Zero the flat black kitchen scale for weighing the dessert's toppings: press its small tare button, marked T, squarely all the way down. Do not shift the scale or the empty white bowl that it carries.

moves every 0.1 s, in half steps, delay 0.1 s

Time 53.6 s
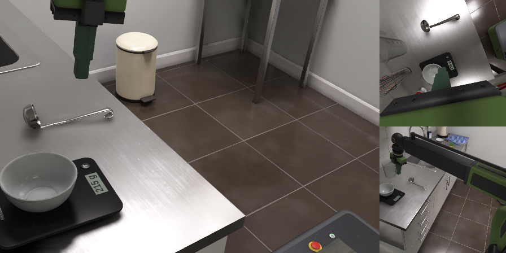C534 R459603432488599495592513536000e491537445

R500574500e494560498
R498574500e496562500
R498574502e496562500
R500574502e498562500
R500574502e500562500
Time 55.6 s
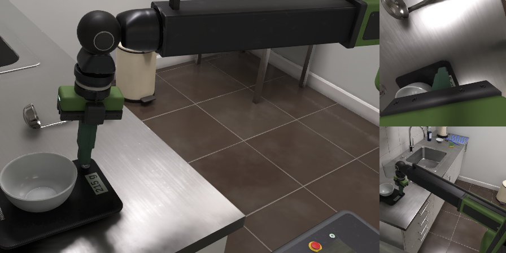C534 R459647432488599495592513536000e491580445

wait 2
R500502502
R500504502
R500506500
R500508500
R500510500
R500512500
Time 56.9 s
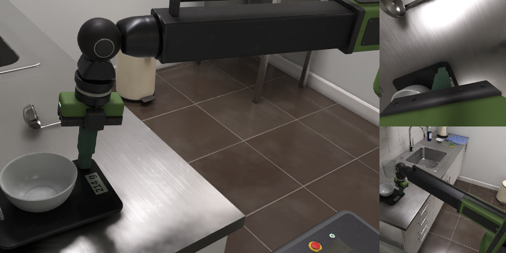C534 R459650432488599495592513536000e491584445

hold
hold
hold
R500492500e500490500
R500476500e500474500
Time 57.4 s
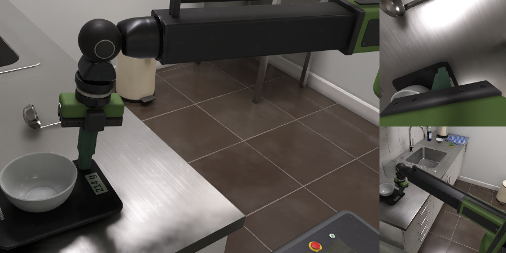C534 R459650432488599495592513536000e491584445

R500454500e500458500
R500436500e502446502
R500424502e504440502
R500426502e504438502
R500426502e502438502
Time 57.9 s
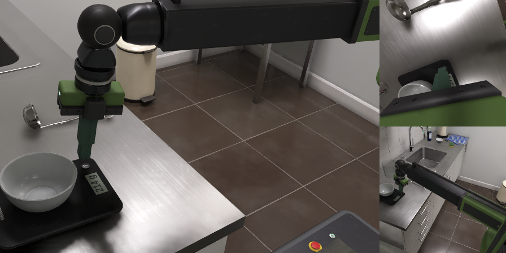C534 R459640433487599495592514536000e491574445

R500432500e498438500
R500444500e494444498
hold
hold
hold
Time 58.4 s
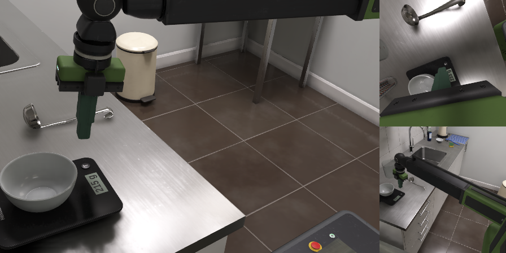C534 R459631433488599495592513536000e491564445

hold
R502500502500500500540
R514500508500500498540
R532500516502500496540
R558502528502500494540
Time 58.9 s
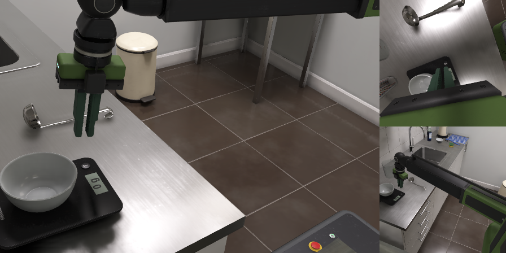C534 R460631433489599495592512536025e492564446

R580502540504500492540
R598502551504500488540
R608502557504500488540
R604502553504500488535
R594500546504500488500
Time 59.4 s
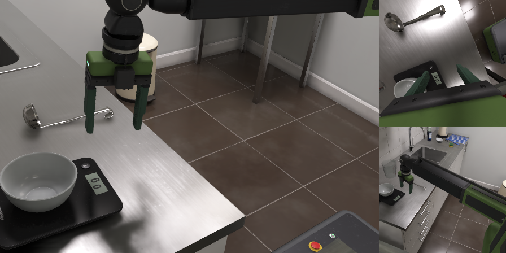C534 R479631443495600498593505537104e506564453

R574500536504500490500
R556500528
R534500518
R518500510
R508500504502500498500
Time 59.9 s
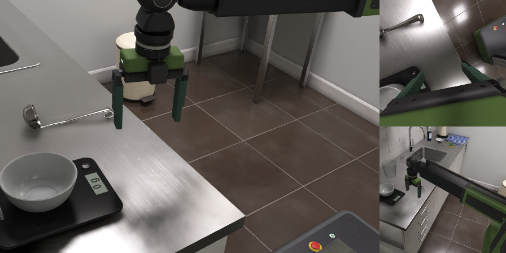C534 R490631448499600499593501537110e514564457

hold
hold
hold
hold
hold
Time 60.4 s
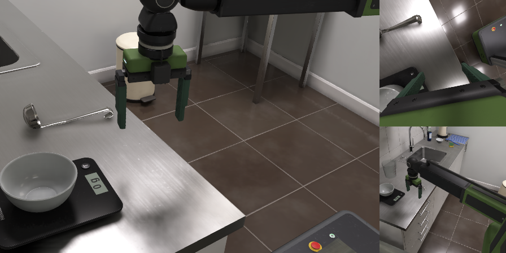C534 R490631448500600500593500537110e514564457

hold
hold
hold
hold
hold
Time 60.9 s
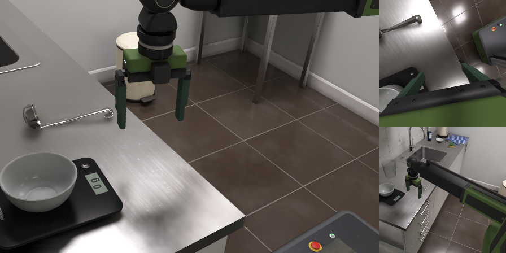C534 R490631448500600500593500537110e514564457

done
